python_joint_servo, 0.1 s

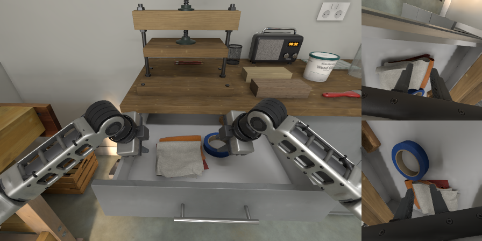R joints 45 31 -42 103 43 -81 -52, 543 -125 95, 50 26 -82, -84 -6 -53, 32. L joints 46 30 -46 104 38 -82 -41, 543 114 94, 54 -21 -82, 84 5 54, 35. Torso joints 342. Base. Head 0 35. Camera 128 0 472, 82 0 -57, 0 -100 0
right.servo_j([0.781, 0.543, -0.729, 1.794, 0.753, -1.419, -0.905])
right.gripper.move(0.032)
left.servo_j([0.807, 0.523, -0.801, 1.811, 0.667, -1.432, -0.716])
left.gripper.move(0.035)
torso.move(0.342)
base.move(0.000, 0.000, 0.000)
head.move(0.002, 0.611)

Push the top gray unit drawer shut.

right.servo_j([0.831, 0.537, -0.723, 1.827, 0.780, -1.524, -0.861])
right.gripper.move(0.030)
left.servo_j([0.854, 0.525, -0.783, 1.828, 0.720, -1.505, -0.723])
